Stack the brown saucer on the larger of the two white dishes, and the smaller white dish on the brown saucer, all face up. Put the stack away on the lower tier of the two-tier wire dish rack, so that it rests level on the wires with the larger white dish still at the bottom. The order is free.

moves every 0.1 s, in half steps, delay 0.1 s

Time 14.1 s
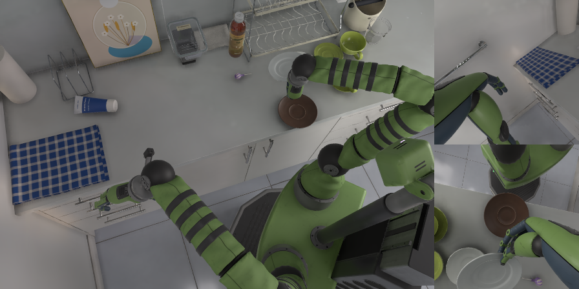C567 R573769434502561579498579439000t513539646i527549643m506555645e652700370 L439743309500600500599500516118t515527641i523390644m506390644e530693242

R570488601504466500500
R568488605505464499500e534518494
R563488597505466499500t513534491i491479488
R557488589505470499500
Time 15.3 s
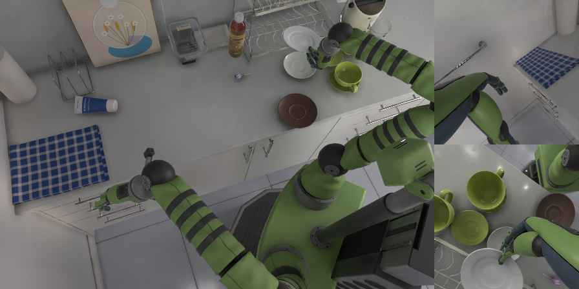C567 R592766463475559577519581444000t519538646i524553644m506550643e664706369 L439743309500600500599500516118t515527641i523390644m506390644e530693242

R499498502t508535492m500488493
R495498509503498499500
R490500522502498497500
R482504543504498493500t505534492
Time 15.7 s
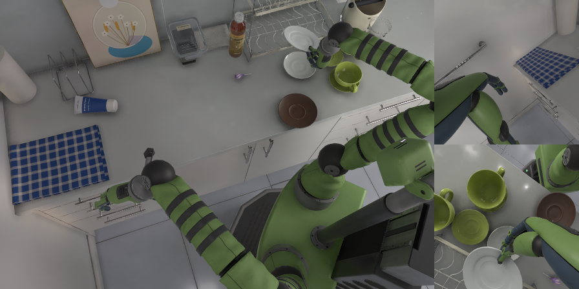C567 R591766464474559577519581444000t521539646i524553645m507550642e664706369 L439743309500600500599500516118t515527641i523390644m506390644e530693242

R474508561504498489500
R468508574505498487500
R464510581506498485500t504534492i494474486m499489494
R463510583506498485500
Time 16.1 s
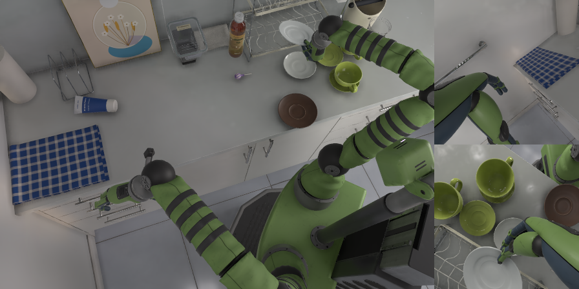C567 R587768476478559577526580446000t520539646i525553645m507550642e653701378 L439743309500600500599500516118t515527641i523390644m506390644e530693241

R465512579506498485500
R471510569503498488500t503534492i491474485m498488493
R479510552499498490500
R487510534493498491500
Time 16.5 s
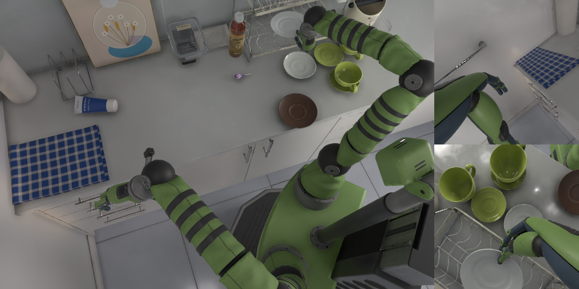C567 R582770488481560578532579448000t519539646i525552644m507551643e641698385 L439743309500600500599500516118t515527641i523390644m506390644e530693241

R493510519491498495500t504534492i494474486
R497508510493500496500
R498504503494500499500
Rt503534492
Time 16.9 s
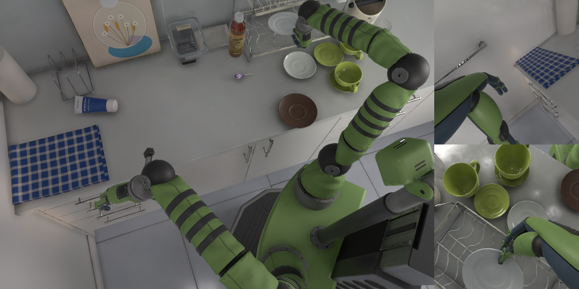C567 R581772491483564575535575444000t519539646i524553644m506551643e634697390 L439743309500600500599500516118t515527641i523390644m506390644e530693241

hold
hold
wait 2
Rt502534492
hold
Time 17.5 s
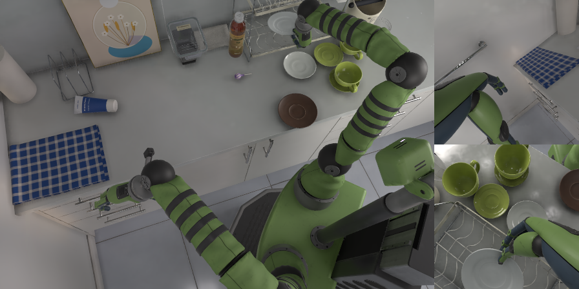C567 R580773491483565574535574443000t518539646i524552644m506551643e632697390 L439743309500600500599500516118t515527641i523390644m506390644e530693241

hold
Rt501522496i495483492m500492496
R501496498t500505499i499496498m500498499
R502494497498500499500t500499500i501501500m500501500
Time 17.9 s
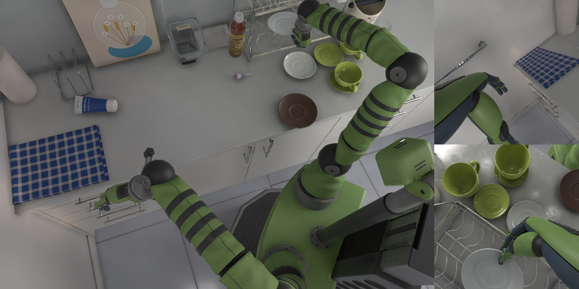C567 R580773491483565574535574443000t518538646i523553645m506551643e633697390 L439743309500600500599500516118t515527641i523390644m506390644e530693242

R501492494t500499501i501501500m500501500
R503494488495500497500t500498501i500501500m500502500
R506496482492500498500t500498500i500502499m500502499
R508498479492500498500t499492500i500503499m500505500
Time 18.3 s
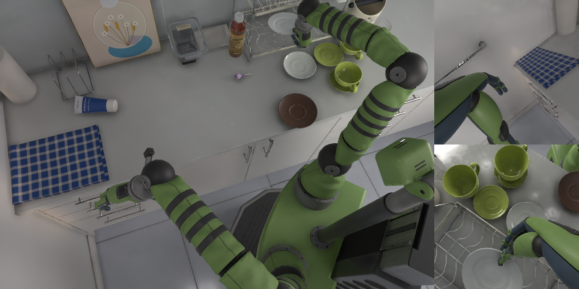C567 R581772490484567572536572441005t518535647i525556645m506554643e632697390 L439743309500600500599500516118t515527641i523390644m506390644e530693242

R509498477492500498500t498492500i499503499m500504500
R510498471494500499500t498493500i498501499m500501501
R512496468
R512496468i499498500
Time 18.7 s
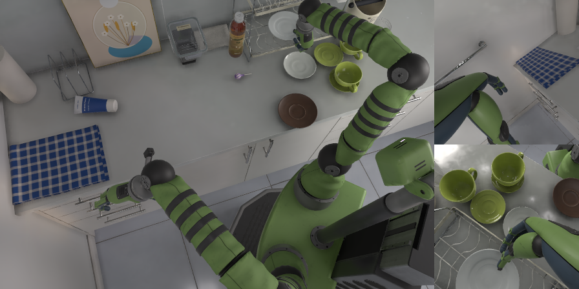C567 R582772486484570570537570438015t516527647i523558643m506557644e635697389 L439743309500600500599500516118t515527641i523390644m506390644e530693242

R511496474498500499500t499499500i500498500
R508496482
hold
Ri500499500
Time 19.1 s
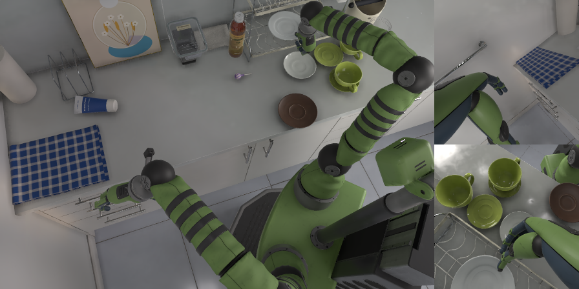C567 R584772482484571569537569438015t515526647i523557644m506556644e638698388 L439743309500600500599500516118t515527641i523390644m506390644e530693242

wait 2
R503494490
R505490480
R508484458500504500500
R507480441497510501500t500499500i500501500m500501500
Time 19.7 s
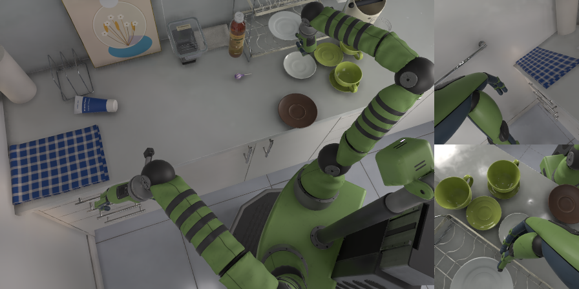C567 R584771481485571569537569438015t515526647i523556644m506556644e639698387 L439743309500600500599500516118t515527641i523390644m506390644e530693242

R501482419492518502500
R493486405486526504500t500498500i500502500m500502500
R483494398483534506500
R478498395481540505500t500497500i500502500m500502500
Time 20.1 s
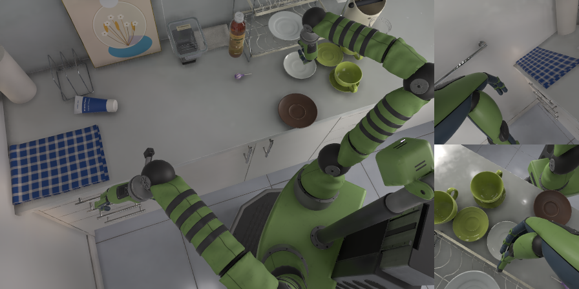C567 R584769468491573567529567431017t515525647i523557644m506558644e644699383 L439743309500600500599500516118t515527641i523390644m506390644e530693242

R474502394478544506500
R472502393477544507500t500497500i500502500m500502500
R472504393477544507500
R470504392477544507500t500498500i500502500m500502500
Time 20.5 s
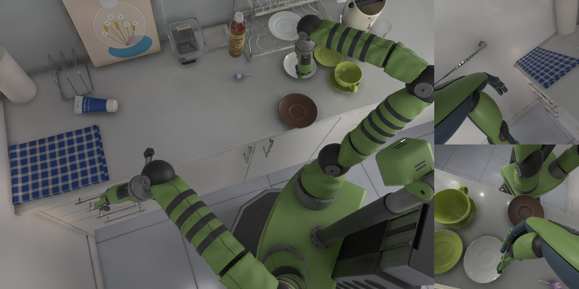C567 R580770448504581558506558419023t515522647i523560644m506560644e646699381 L439743309500600500599500516118t515527641i523390644m506390644e530693242

R472504393477544507500
R471504395477546507500t500498500i500502500m500502500
R473504396477546507500
R473508396479546508500t500497500i500502500m500502500
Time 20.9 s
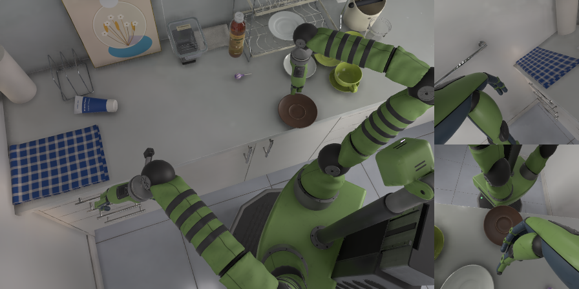C567 R575771430515588545482547414027t515520647i523562644m506562644e647699379 L439743309500600500599500516118t515527641i523390644m506390644e530693242

R475512397480544511500t500498500i500502500
R475518400481544512500t500498500i500502500m500502500
R476526403482542515500
R478532406482542515500t500498500i500502500m500502500
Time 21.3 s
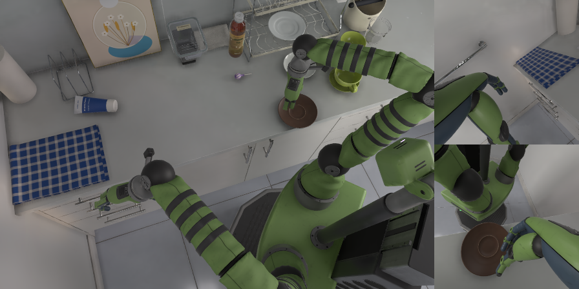C567 R572773415519592533461538416031t515518647i523564644m506564644e650700377 L439743309500600500599500516118t515527641i523390644m506390644e530693242

R482534415485538514500
R484532428487534514500
R488524445491526511500
R493516461493518508500
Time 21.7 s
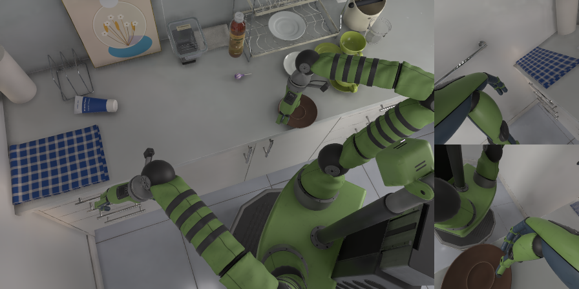C567 R568780400517596521440527425034t515516647i523565644m506565644e656702373 L439743309500600500599500516118t515527641i523390644m506390644e530693242

R496508479495510504500
R499504490
R499500497499502502500
hold
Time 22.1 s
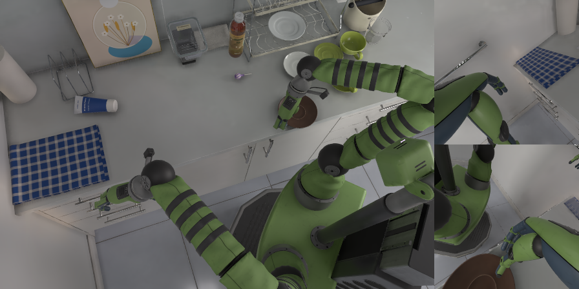C567 R568781397517597519436525427034t515516647i523565644m506565644e657702372 L439743309500600500599500516118t515527641i523390644m506390644e530693242

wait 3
R500500500
hold
hold
R502506501
R502512501
R503524502
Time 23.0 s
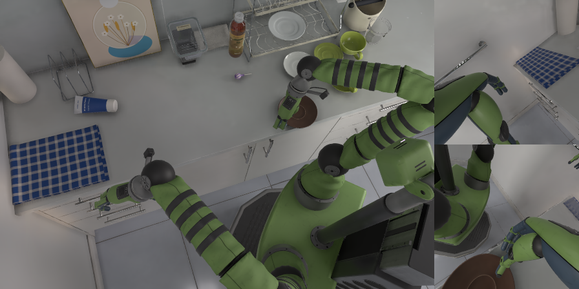C567 R567781397516597519436525427034t515516647i523565644m506565644e656702372 L439743309500600500599500516118t515527641i523390644m506390644e530693242

R506534501
R508538502
R509536505499500502500
R509528508
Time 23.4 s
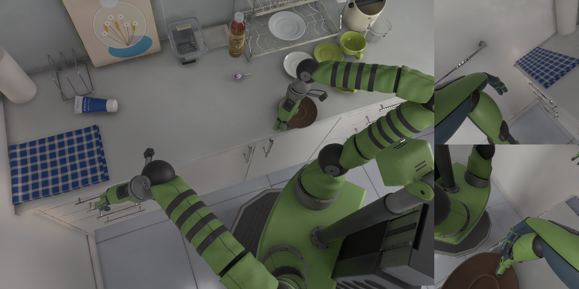C567 R568787398516597519436525427034t515516647i523565644m506565644e656702372 L439743309500600500599500516118t515527641i523390644m506390644e530693242

R510518511
R510510511
R508504507
hold
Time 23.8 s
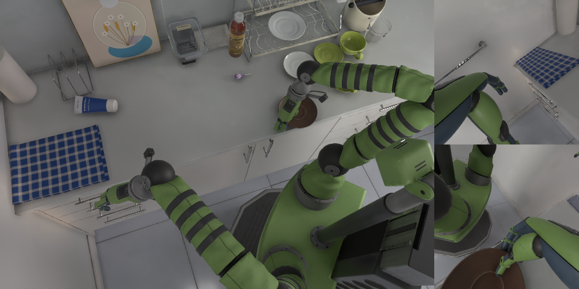C567 R569790399516597518436524427034t515516647i523565643m506565644e656702373 L439743309500600500599500516118t515527641i523390644m506390644e530693242

R503500502
hold
hold
Rt500504500i500496501m500495500
R501502498
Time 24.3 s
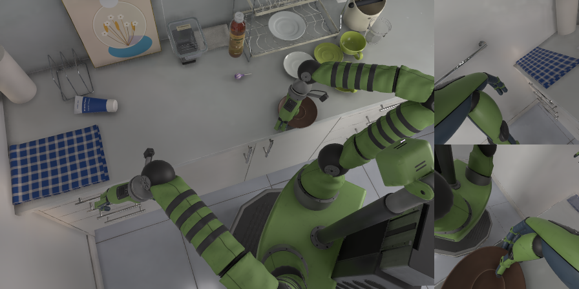C567 R570790400516597518436524427033t515517647i523564644m506564644e656702372 L439743309500600500599500516118t515527641i523390644m506390644e530693242

R499502497t500504500i500496500m500495500
Rt500504500i500494500m500495500
R499502497t500505500m500495500
Ri500495500m500495500
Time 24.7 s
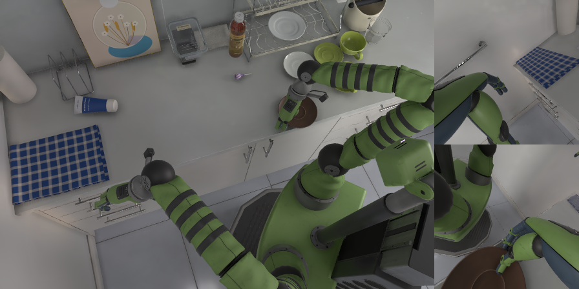C567 R570790400516597518436524427023t515520647i523558644m506558644e656702373 L439743309500600500599500516118t515527641i523390644m506390644e530693242

R500502496t500505500i500501500m500499500
R499502497t500505500
R500502496
R498502496t501505500
hold
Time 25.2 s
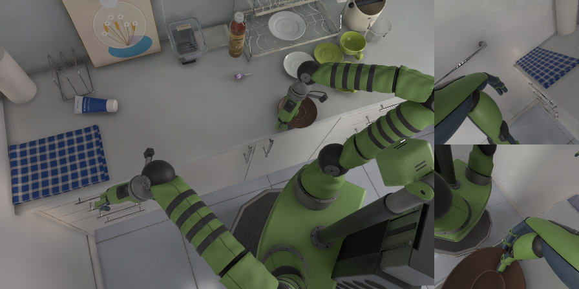C567 R570790399516597518436524427021t514522647i523558644m506557644e656702373 L439743309500600500599500516118t515527641i523390644m506390644e530693242

R498502496t501505500
R498502496
R499502495t500505500
R499500495501500498500
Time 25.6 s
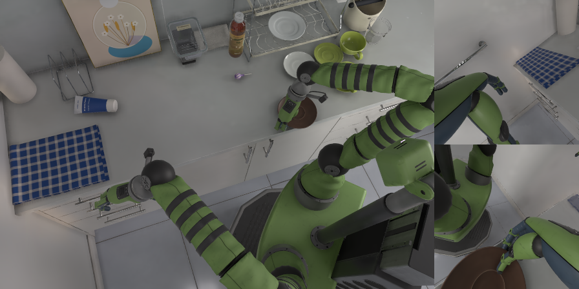C567 R569790399516597519436524427020t515522647i523558644m506557644e655702373 L439743309500600500599500516118t515527641i523390644m506390644e530693242

R499498495506500494500t501507500i500496498m500497498
R497492494513500489500t502522499i498487495m500492496
R496486495519500483500t503536496i497479491m499488494
R495478493527500478500t503539495i497479490m499488494
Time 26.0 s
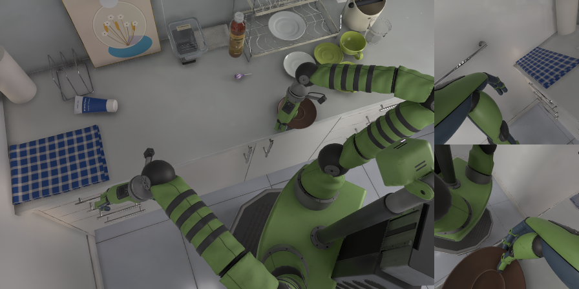C567 R569790399519596521437528428016t515525646i523557643m506556643e655701373 L439743309500600500599500516118t515527641i523390644m506390644e530693241

R495474493531500474500t503539494i497479491m499486495
R495474493535500472500t504538494i496479491m500486495
R495474493534498469500t504537493m500486495
R497474498533498471500t505537493e453482505
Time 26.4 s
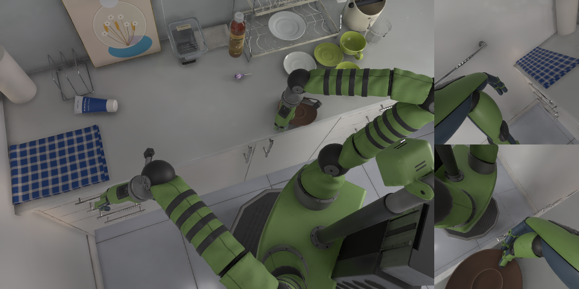C567 R569785399534586539443552436001t513533647i521549641m506550643e648698373 L439743309500600500599500516118t515527641i523390644m506390644e530693242

R498470503532494473500
R506468517529488478500
R513464533524480482500t505535492i499481491m499488494
R523462553519470488500
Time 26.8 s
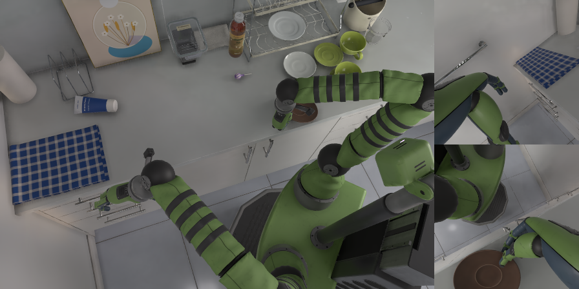C567 R569780401544571555455570444000t513535647i520549642m506549643e643696374 L439743309500600500599500516118t515527641i523390644m506390644e530693242

R531460569511462493500
R536462581509456496500t504536492i492486493
R540466590506454497500
R540474593508452498500
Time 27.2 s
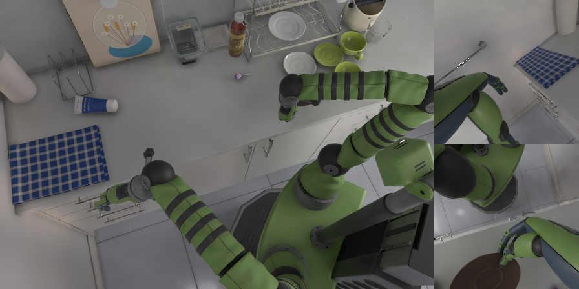C567 R574774413533566568470575441000t513535646i526546642m506551643e650699371 L439743309500600500599500516118t515527641i523390644m506390644e530693242

R541480596508452498500t507535493i493484492m500485493
R543484597508452498500
R542486599508452498500
R544486600507452500500t508534493i498481490
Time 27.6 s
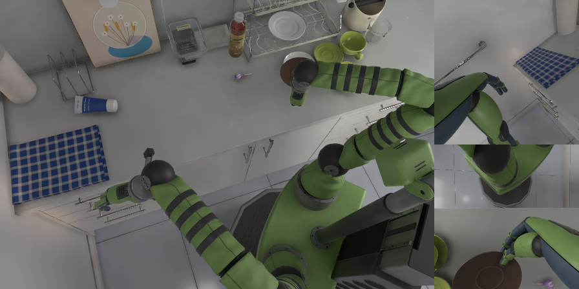C567 R579770429514563576488578438000t513536646i520549643m506550643e658702369 L439743309500600500599500516118t515527641i523390644m506390644e530693242

R541486600507452500500
R544486600507452500500
R542486599507452500500
R539486592507456500500
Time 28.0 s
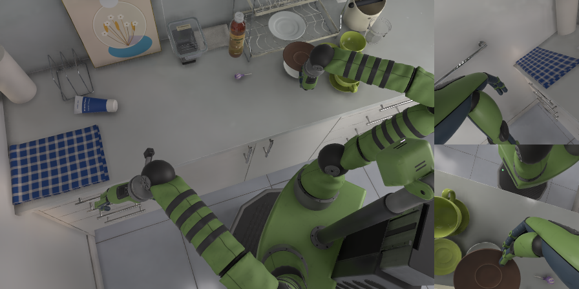C567 R585768446492561579504580440000t514536646i521549643m506549643e665707369 L439743309500600500599500516118t515527641i523390644m506390644e530693242

R532488579507462500500
R525490561507472500500
R518492541504482500500
R511494520504490500500
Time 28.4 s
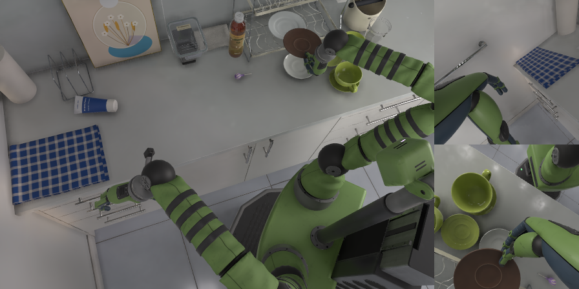C567 R589767458477559578516581444000t514536646i521550643m506549643e668709371 L439743309500600500599500516118t515527641i523390644m506390644e530693242

hold
hold
hold
R495498509
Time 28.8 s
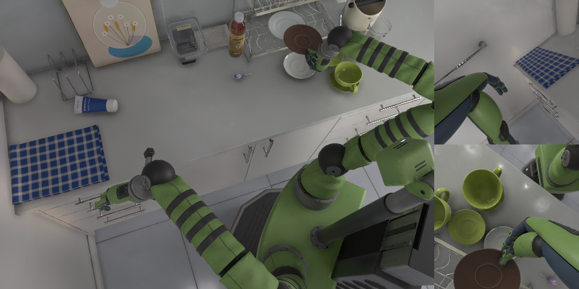C567 R590766461473558577519582446000t514536646i521550643m506549643e669710372 L439743309500600500599500516118t515527641i523390644m506390644e530693242

R491500520500500500500
R482502543498500499500
R476504560498500496500
R469504577498500496500t505534493i497480489m499488494
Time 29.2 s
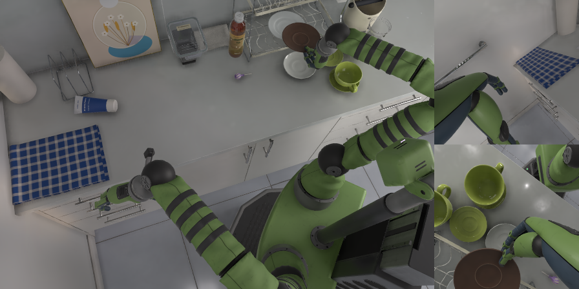C567 R588767465474558577519581445000t514536646i521550643m506549643e667709374 L439743309500600500599500516118t515527641i523390644m506390644e530693242

R467506585498500496500
R465506588498502496500
R466506586498502496500i501478488
R470506575495500497500
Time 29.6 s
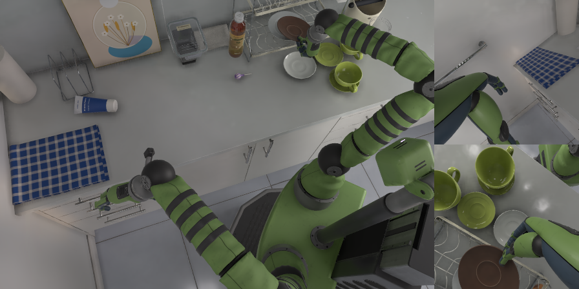C567 R583768479475561575521579443000t514536647i517551643m505549643e654703383 L439743309500600500599500516118t515527641i523390644m506390644e530693241

R478508561493500496500
R486510540490500497500t504534492i503477487m501490495
R492510525489500496500
R496508511490500497500
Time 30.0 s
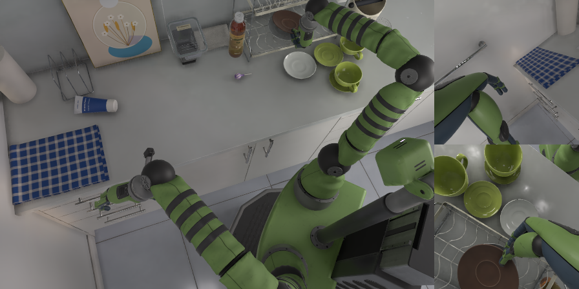C567 R579771489477565572522576438000t515536647i519550643m506548643e641700390 L439743309500600500599500516118t515527641i523390644m506390644e530693241

R499504506t501534493i498479489
R500502500498500499500
Ri495481490m498487494
Ri492485492m498485493
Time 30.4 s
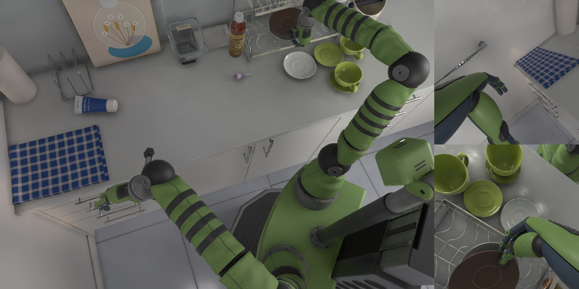C567 R579772491478568569523573436000t514536647i528547642m507551644e635699392 L439743309500600500599500516118t515527641i523390644m506390644e530693241

hold
R501496498500500500500t505533493i496482490m499485492
hold
hold
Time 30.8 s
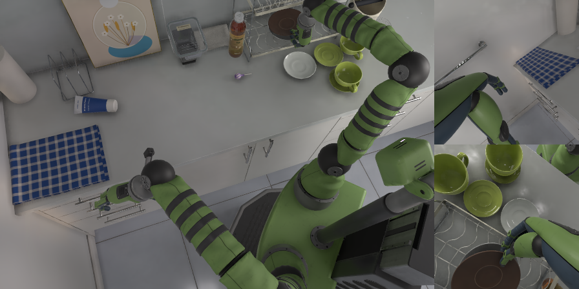C567 R579772491478569569523573435000t513536647i524548643m506551644e635699392 L439743309500600500599500516118t515527641i523390644m506390644e530693242

hold
hold
Rt506534492
R502498497
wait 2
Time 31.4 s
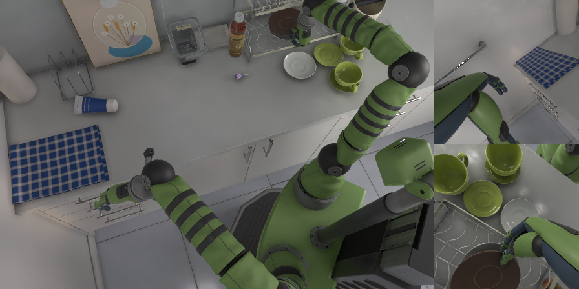C567 R579772491478569569524573435000t513536646i524548643m506551644e635699392 L439743309500600500599500516118t515527641i523390644m506390644e530693242

hold
R501496498500500500500t505525496i496486493m500489495
R500494500t501509499i498495498m500496498
R500492500t500499500i500501500m500501500
R500490500500500500500i500501500
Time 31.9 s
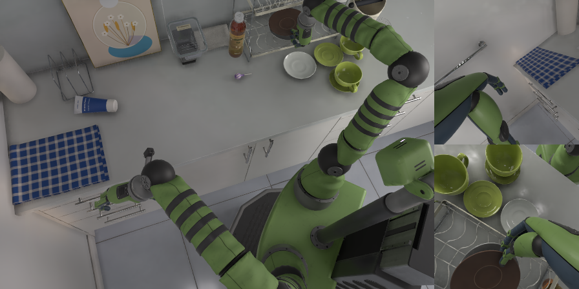C567 R579772491478569569524572435000t514535646i524550644m506551644e635699393 L439743309500600500599500516118t515527641i523390644m506390644e530693242

R502492497498500499500t500498500i500501499m500502500
R502494492497500498500t500498501i500501499m500502500
R505496487495500497500t500494501i500504499m500505500
R506498482492500498500t500493501i499504500m500503500
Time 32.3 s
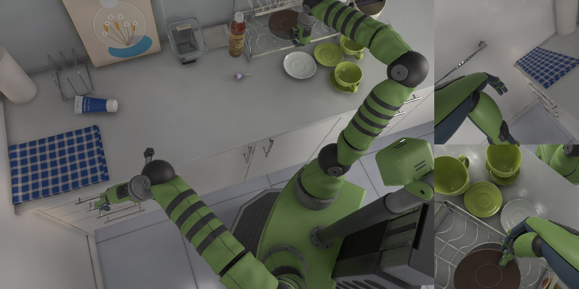C567 R579771490478570568524571434005t514533646i525553644m506554644e634698393 L439743309500600500599500516118t515527641i523390644m506390644e530693242

R508498479492500498500t501495500
R509498477494500499500i498501500
R510496471497500498500t501499499i498500500m500499499
R512496468
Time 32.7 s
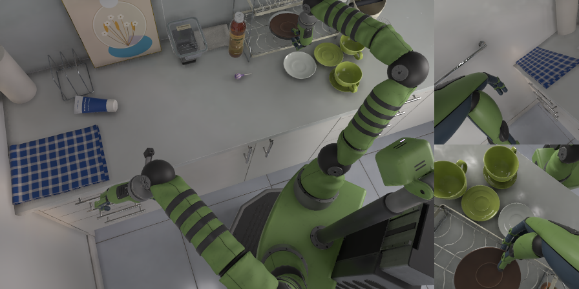C567 R580771487479573565525568431015t514527647i524557644m506557644e635699392 L439743309500600500599500516118t515527641i523390644m506390644e530693242

R511494469498500499500i499499500
R510494476i500498500
R506496485t500499500m500499499
Ri501499500
